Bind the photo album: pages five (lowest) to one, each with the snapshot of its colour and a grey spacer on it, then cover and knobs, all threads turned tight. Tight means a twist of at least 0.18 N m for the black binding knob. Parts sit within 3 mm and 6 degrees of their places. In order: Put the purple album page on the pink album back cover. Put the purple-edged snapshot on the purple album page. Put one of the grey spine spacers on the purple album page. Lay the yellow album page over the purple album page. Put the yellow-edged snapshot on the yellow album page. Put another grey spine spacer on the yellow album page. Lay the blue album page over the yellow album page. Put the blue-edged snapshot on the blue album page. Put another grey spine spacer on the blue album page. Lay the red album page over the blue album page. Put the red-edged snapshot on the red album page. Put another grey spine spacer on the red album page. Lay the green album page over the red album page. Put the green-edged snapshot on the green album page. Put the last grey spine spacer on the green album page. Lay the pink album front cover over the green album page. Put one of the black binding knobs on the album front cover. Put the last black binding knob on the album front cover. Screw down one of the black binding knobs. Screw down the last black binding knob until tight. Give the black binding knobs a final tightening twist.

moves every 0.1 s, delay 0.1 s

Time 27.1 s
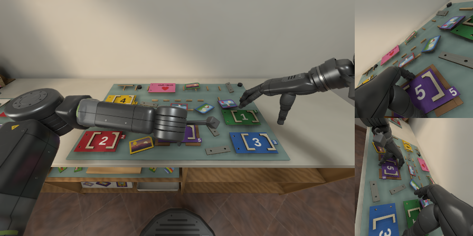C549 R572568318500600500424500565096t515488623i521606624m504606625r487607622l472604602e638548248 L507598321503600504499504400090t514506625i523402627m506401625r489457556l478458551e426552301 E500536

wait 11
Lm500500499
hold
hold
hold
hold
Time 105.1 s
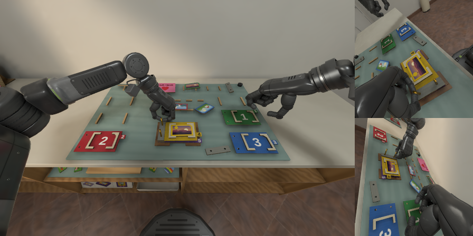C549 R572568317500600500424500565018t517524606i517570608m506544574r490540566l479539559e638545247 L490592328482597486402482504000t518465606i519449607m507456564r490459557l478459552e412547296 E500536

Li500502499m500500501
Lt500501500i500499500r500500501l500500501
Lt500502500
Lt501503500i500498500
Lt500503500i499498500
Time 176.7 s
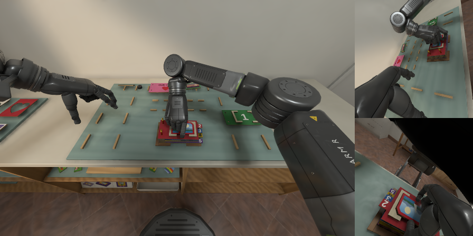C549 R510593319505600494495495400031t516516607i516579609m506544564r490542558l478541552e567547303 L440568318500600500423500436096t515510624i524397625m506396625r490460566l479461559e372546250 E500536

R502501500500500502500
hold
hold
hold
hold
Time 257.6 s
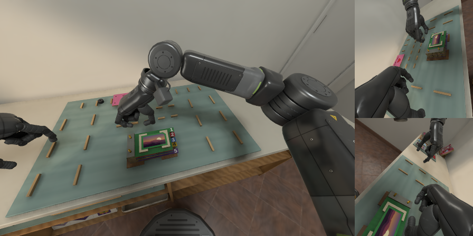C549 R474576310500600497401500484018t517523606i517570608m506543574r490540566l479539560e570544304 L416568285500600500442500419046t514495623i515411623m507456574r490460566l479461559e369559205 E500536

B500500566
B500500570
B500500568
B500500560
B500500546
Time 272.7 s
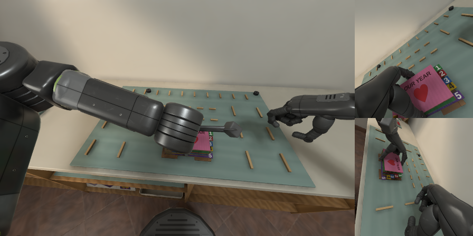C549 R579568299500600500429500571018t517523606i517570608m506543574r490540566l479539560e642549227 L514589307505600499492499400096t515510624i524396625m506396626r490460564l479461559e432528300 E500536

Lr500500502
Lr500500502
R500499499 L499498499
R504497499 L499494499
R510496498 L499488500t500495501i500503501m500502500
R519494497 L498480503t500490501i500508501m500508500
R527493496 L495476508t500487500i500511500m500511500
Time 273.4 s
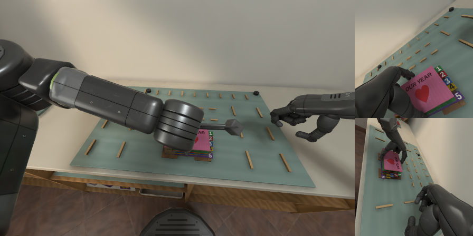C549 R582568299500600500429500571018t517523606i517570608m506543574r490540566l479539560e642549226 L514586307505600499492499400094t515507624i524398626m506398626r490460566l479461559e432528299 E500536

R536494496 L486480521t500490500i500509499m500511500
R540497495 L478486535t500490500i500508499m500511500e474499492
R539500496 L472492545501500501500t500488500i500511500m500512500e470504492
R534503496500500499500e499505484 L470494548501500501500t500488500i500512500m500512500e474505491
R525503497 L470496548t500491500i500512500m500511500
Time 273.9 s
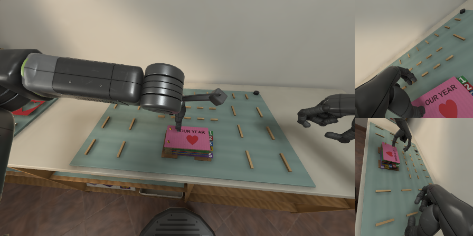C549 R599566297499600500429500571018t517523606i517570608m506543574r490540566l479539560e642550216 L505579322504600499492500400056t515488625i524417626m506417626r490460566l479461559e423526296 E500536

R517503497 L470500549500500501500t500498500i500501500m500502500
R508501498 L471501549t500502500i500501500m500502500
L470502549501500501500t500501500i500501500m500502500
L470502549t500494499i499506499m500505499r500500499e492507498
L470503548501500501500t500498500i500502500m500502500r499500500
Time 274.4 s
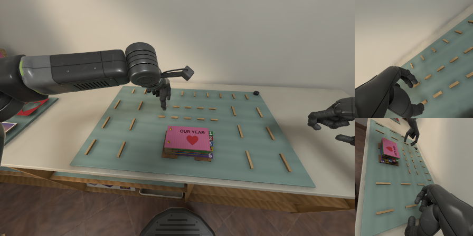C549 R606568296500600500429500571018t517523606i517570608m506543574r490540566l479539560e642551213 L490580348502600499492499400042t515483625i524425625m506426625r490460566l479461559e413532294 E500536

L470504548t500496500i500502500m500502500
L471506547t499500500i500499500m500499500r500500501
L471507548501500500500t499500500
L471508549501500501500t500501500
L471510548e513509508
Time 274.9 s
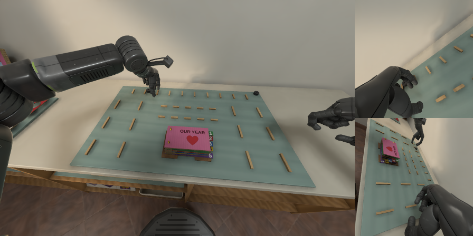C549 R606568296500600500429500571018t517523606i517570608m506543574r490540566l479539560e642551213 L478583369502600499492499400040t515480624i524425625m506426625r490460566l479461559e413536295 E500536

L472511546501500501500
L475510540
L479510534
L485507525
L490505517
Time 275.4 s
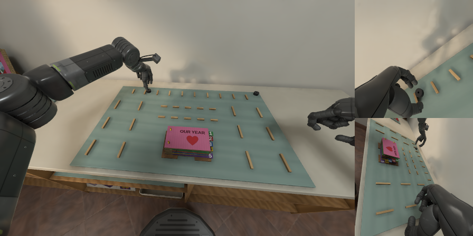C549 R606568296500600500429500571018t517523606i517570608m506543574r490540566l479539560e642551213 L466589390500600499491499400040t515481625i524425625m506426625r490460566l479461559e421542299 E500536

L495501508501500501500
hold
L499499499
L499499499
hold
L499503499
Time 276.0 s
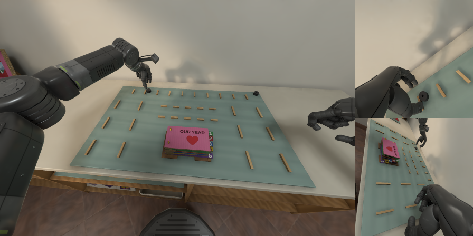C549 R606568296500600500429500571018t517523606i517570608m506543574r490540566l479539560e642551213 L464589393499600500491500400040t515481625i524425625m506426625r490460566l479461559e423543300 E500536

L499509499
L499516499
L499519499
L499517499
L499513499
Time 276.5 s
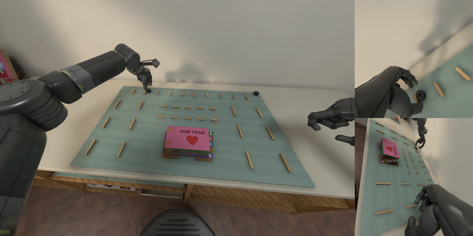C549 R606568296500600500429500571018t517523606i517570608m506543574r490540566l479539560e642551213 L464595393499600500492500400040t515481625i524425625m506426625r490460566l479461559e422547300 E500536

L499508499
hold
hold
hold
Lt500495500i500504500m500505500
hold
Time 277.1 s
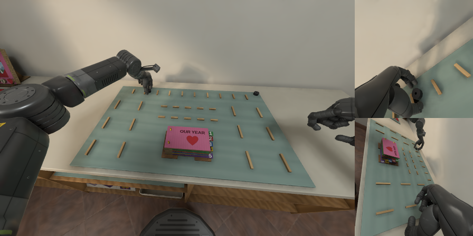C549 R606568296500600500429500571018t517523606i517570608m506543574r490540566l479539560e642551213 L464599393499600500491500400040t515481625i524425625m506426625r490460566l479461559e422548300 E500536

Lt500495500i500504500m500505500
Lt500495500i500504500m500505500
Lt500496500i500504500m500505500
Lt500496500i500504500m500505500
Lt500495500i500504500m500505500
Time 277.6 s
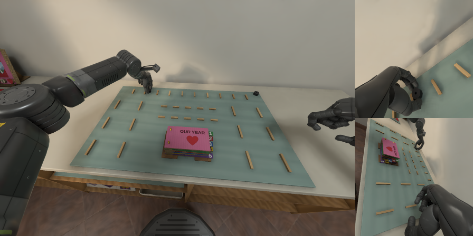C549 R606568296500600500429500571018t517523606i517570608m506543574r490540566l479539560e642551213 L464599393499600500491500400024t515473625i524432625m506435625r490460566l479461559e422548300 E500536

Lt500498500i500504500m500505500
Li500499500m500501499
Lt500493498i500501500m500502499r500500499
Lt501487496i499503499m500504498r500500497l500500497
Lt501484495i499507498m500507497l501500497
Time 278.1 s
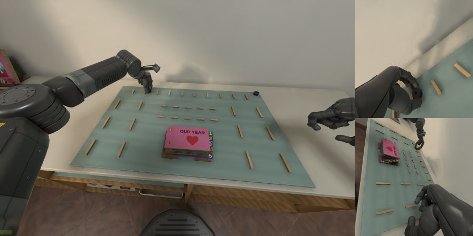C549 R606568296500600500429500571018t517523606i517570608m506543574r490540566l479539560e642551213 L464599393499600500491500400020t515470624i524434625m506436626r490460565l479461558e422548300 E500536

Lt501487496m500508497r500500497
Lt500487496i499507498r500500497l501499498
Lr500500497l500500498
Lr500500497l500500498
Lr500500497l500500498
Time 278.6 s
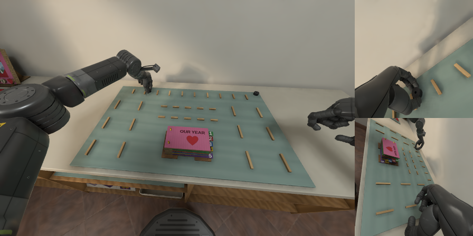C549 R606568296500600500429500571018t517523606i517570608m506543574r490540566l479539560e642551213 L464599393499600500491500400019t515470624i524435625m507436625r490460561l479460555e422548300 E500536

hold
L499495499r500499498l500499498
L499490499
L499486498e500491500
L500484495500501499500m499508497r499499499l500499499e498490499
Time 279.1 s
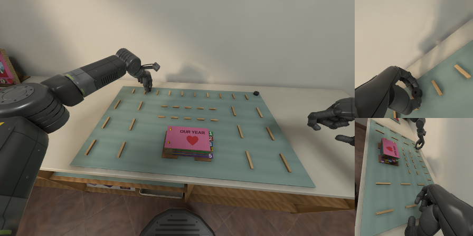C549 R606568296500600500429500571018t517523606i517570608m506543574r490540566l479539560e642551213 L464597393499600500491500400019t515470624i524435625m507436625r490459558l479459552e422548300 E500536

L505484485e491490497
L511483473500502500500e484488493
R499499499 L518484460500503500500r500499499e478485489
L521483451500504500500e477485488
L523482446500504500500e478486487
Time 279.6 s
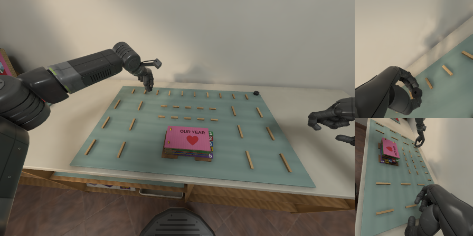C549 R606568296500600500429500571018t517523606i517570608m506543574r490540566l479539560e642551213 L469589382500600501488501401019t515470624i523435625m506437625r490458556l478458551e416542297 E500536

L523483444499504500500e483487489
L524484445499504500500e487487490
L524485445499504500500e491487492
L525487445499504500500
L525489444499504500500
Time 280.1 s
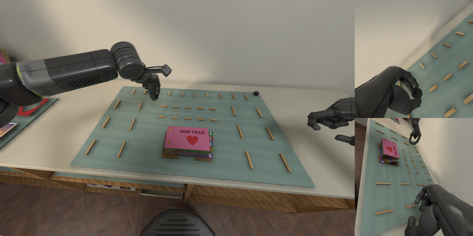C549 R606568296500600500429500571018t517523606i517570608m506543574r490540566l479539560e642551213 L482582353499600501481501402019t515470624i523435625m506437625r490458556l478458551e407534291 E500536

L525491443499504500500
L525493442499504500500e504488499
L525494443499504500500e508487501
L524494446499504499500e511487502
L521495452499504499500
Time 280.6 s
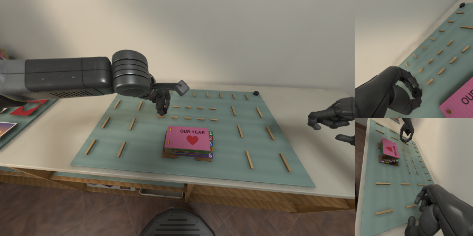C549 R606568296500600500429500571018t517523606i517570608m506543574r490540566l479539560e642551213 L493579329499600500476500403019t515470624i523435625m506437625r490458556l478458551e408530290 E500536

L516497461
L511502475500502500500
L506506486
L501507494
hold
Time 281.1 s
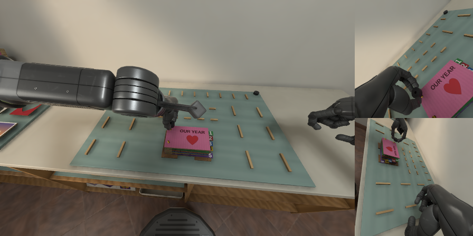C549 R606568296500600500429500571018t517523606i517570608m506543574r490540566l479539560e642551213 L499580315500600500472500404019t515470624i523435625m506437625r490458556l478458551e412527292 E500536

hold
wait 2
L499501499500500499500
L498503499500500497500
L498504498t499487497r500499499
L498503499
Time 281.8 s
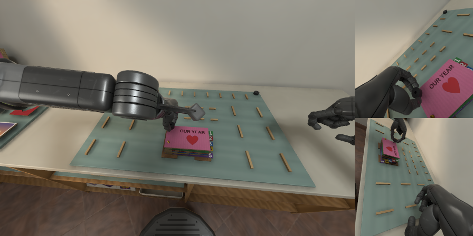C549 R606568296500600500429500571018t517523606i517570608m506543574r490540566l479539560e642551213 L499581315502600500472500404019t515470624i523435625m506437625r490458556l478458551e411529292 E500536

L499502499
L500503499
L500504499
L499504499
L499502499
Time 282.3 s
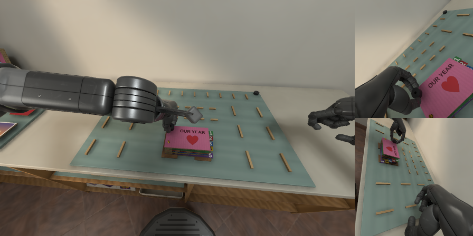C549 R606568296500600500429500571018t517523606i517570608m506543574r490540566l479539560e642551213 L499583315502600500472501404019t514470624i523435625m506437625r490457556l478458551e411530292 E500536

hold
L499500499
hold
Lt502487496
L499500499500507500500
L499500499500518500500e486504493
L499500499500532500500t501488497i499505499
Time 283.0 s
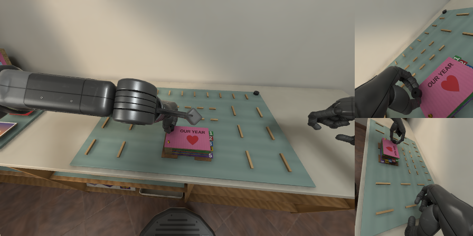C549 R606568296500600500429500571018t517523606i517570608m506543574r490540566l479539560e642551213 L499583315502600500470501405019t514470624i523435625m506437625r490457556l478458551e410530292 E500536

L499500499500542500500t500489497m500507498e477507486
L499500499500547500500
L500500499500547500500
L500500499500547500500
L500500499500548500500e501530507
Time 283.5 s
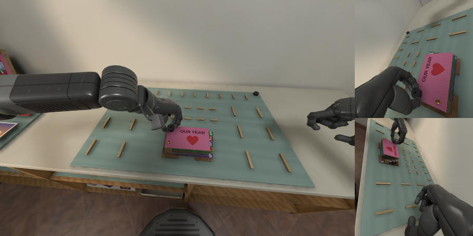C549 R606568296500600500429500571018t517523606i517570608m506543574r490540566l479539560e642551213 L499584315501600499414500448019t515470624i523435625m505437625r490457556l478458551e400537287 E500536

L500500499500551500500
L500501499500554500500
L500500499500558500500
L500500498500560500500
L500500498500562500500e548510524
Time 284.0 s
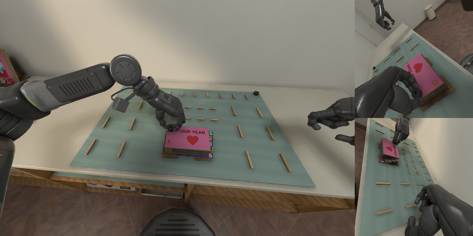C549 R606568296500600500429500571018t517523606i517570608m506543574r490540566l479539560e642551213 L499584316500600500405500532019t516471624i523435625m505438625r490457556l478458551e411549295 E500536

L499500498500563500500
L500500499500562500500
L500501499500559500500e552491515
L500501499500551501500t498489497i500504499m501505498e543476509
L499500499500539501500t498492498i500503499m500503498e531470504
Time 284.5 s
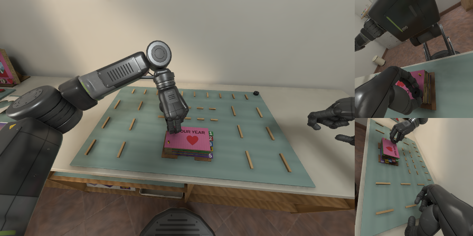C549 R606568296500600500429500571018t517523606i517570608m506543574r490540566l479539560e642551213 L499584315501600500475500597019t516471624i523435625m506438625r490457556l478458551e433547303 E500536

L499500499500523501500t499498500i500501500m500501500
Lt500501500i499500500m499500500
Lt500501500i499499500m500499500
Lt500502500i500498500m500498500
Lt500502500i500497500m500497500
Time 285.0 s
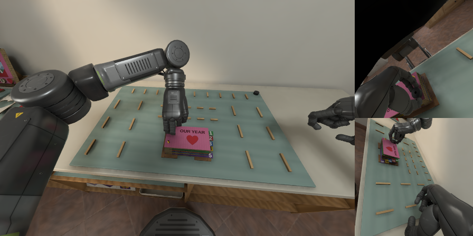C549 R606568296500600500429500571018t517523606i517570608m506543574r490540566l479539560e641551213 L499584315500600500502500600022t516472625i523434625m505437625r490457556l478458551e438542303 E500536

Lt500504500i500495500m500493500r500501502l500501501
Lr500501504
Lt499502500i500499500m501497500r500502507l501502505
Ll501501504
Rt501499503i500503504m500500503 Lr500500504
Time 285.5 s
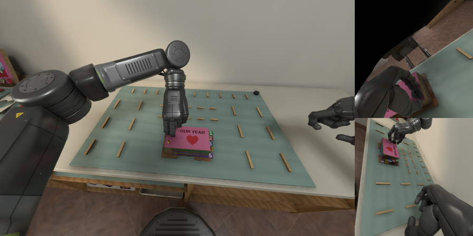C549 R606568296500600500429500571018t517523606i517570608m506543574r490540566l479539560e641551213 L499584315500600500502500600032t516476625i523429625m506429625r490459560l478460553e438542303 E500536

Rt501490512i500513513m499503519 Lr500500502l500500502
Rt500477517i501526516m498522540 Lr500500502
Rt499470512i503526510m499547545 Lr500500502l500500502
Rt500477504i505517502m501551528 Li501500500r500500502l500500502
Rt498487499i506506500m502539509
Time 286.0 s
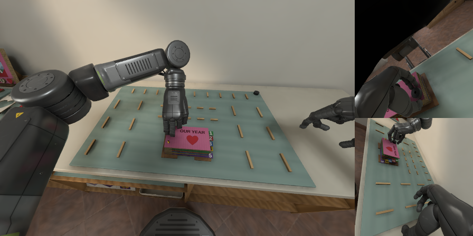C549 R606568296500600500429500571077t517496624i519599625m504576623r490540566l479539560e641551213 L499584315500600500502500600032t515477625i523430625m506430625r490459565l478461558e438542303 E500536

Ri504505499m501521500
Ll501500501
hold
hold
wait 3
R500498505500503500500t500509502i500493501m500497500 L499494499e501492499
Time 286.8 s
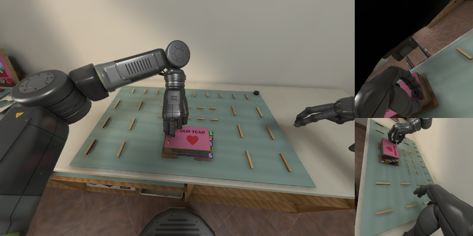C549 R606568296500600500429500571096t515488623i523606624m506606625r490540566l479539560e641551213 L499584315500600500502500600032t515477625i524430625m506430625r490459566l479461560e438542303 E500536

R500498512501505500500t500515502i500487501m500491500 L498488499e501485498
R501498523501509500500t500517501i500485501m500488500 L495480499500497500500e497479496
R502499530500512500500t500512500i500487500m500488500 L489478498500492500500e488482495
R503500540500516500500t500511500i500487500m500488500 L477479498500482500500e469487491
R504501546500519500500t500509500i500488500m500488500 L465484498500473500500e452493487
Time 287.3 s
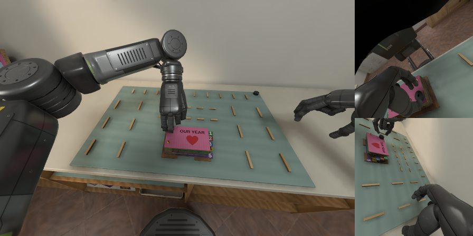C549 R607568306500600500439500579067t515507624i523587625m506592625r490540566l479539560e642550219 L497577315500600500496500600032t515477625i524430625m506430625r490459566l479461560e436536302 E500536

R504502550500520499500t500508500i500493500m500488500 L457485498500467499500
R504504551500521499500t500504500i500495500m500488500 L455487498500465500500
R504505551501521499500t500503500i500496500m500495500 L455486498500464500500
R505506550501521500500t500503500m500496500 L456487497500464500500
R505509551501521500500t500499500i501500500m501500500 L455488497500463500500
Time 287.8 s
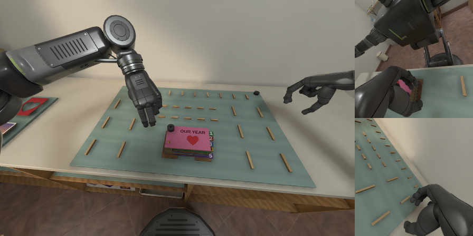C549 R610570332500600499472500596043t515517624i523575625m506576625r490540566l479539560e640548240 L475570314500600500439500579032t515477625i524430625m506430625r490459566l479461560e404534289 E500536

R504510551501520499500t500504500i500498500m500497500r500500499l500500499e488496539 L455490497500464500500
R504512552501521499500t500502500i500499500m500499500r499500500l501500500 L455491498500464500500
R505513552501521499500t500504500i500498500m500498500r499500500 L454492498500464500500
R505515552501521500500t500501500i500501500m500501500r500500501 L454495498500464500500e463505454
R505517551500521499500 L455496498500464500500e466505451
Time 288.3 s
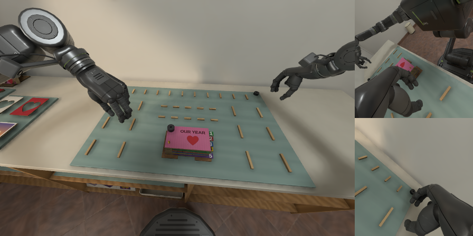C549 R612577357500600500505500600038t515520625i524573625m506574625r490540566l479539560e633548260 L454567314500600500405500530032t515477625i524430625m506430625r490459566l479461560e383536269 E500536

R505518551500521499500t500499500m500501500 L455497497500464500500
R505519550501520499500 L455498497500464500500
R504519545501518500500 L455500497500464500500
R504517538501516500500 L457502498500465500500
R503513528501512499500 L462502498500469500500
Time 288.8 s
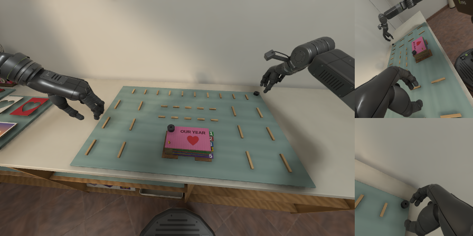C549 R615586380499600499536501593040t515519625i524574625m506575625r490540566l479539560e619549280 L433567313500600500404500471032t515477625i524430625m506430625r490459566l479461560e371541246 E500536

R503509519501508499500 L468502498500474501500
R502504510 L476502498501480501500
R502501503500502500500 L484502498501487501500
L492500499500493500500
L497499499
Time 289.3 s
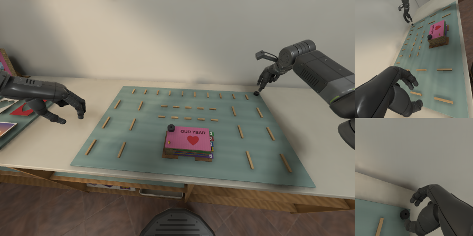C549 R616589385500600500543500590040t515519625i524574625m506575625r490540566l479539560e613550285 L422568313500600500418500443032t515477625i524430625m506430625r490459566l479461560e368546236 E500536

hold
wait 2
L501499499
R501498499 L502499499
hold
hold
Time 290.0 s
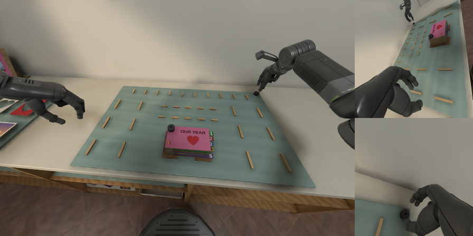C549 R616589385500600500543500590040t515519625i524574625m506575625r490540566l479539560e613549285 L422568313500600500418500443032t515477625i524430625m506430625r490459566l479461560e368545236 E500536

hold
R500506499
R500513499
R501520498e502506499
R501519499
R501515499
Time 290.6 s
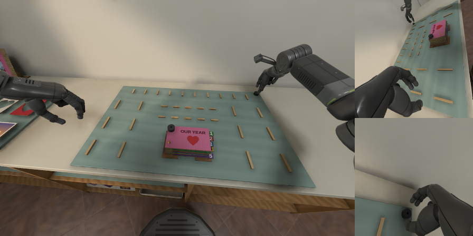C549 R616594385500600500543500590040t515519625i524574625m506575625r490540566l479539560e614551284 L422568313500600500418500443032t515477625i524430625m506430625r490459566l479461560e368545236 E500536

R499511499
hold
R500502499
hold
Rt500505500i500495500m500495500
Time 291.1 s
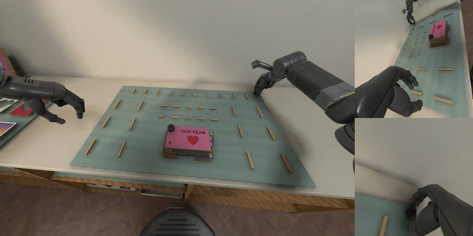C549 R616598385500600500543500590040t515519625i524574625m506575625r490540566l479539560e614553284 L422568313500600500418500443032t515477625i524430625m506430625r490459566l479461560e368545236 E500536

hold
Rt500505500i500495500m500495500
Rt500505500i500495500m500495500
Rt500504500i500495500m500495500
Rt500505500i500495500m500495500
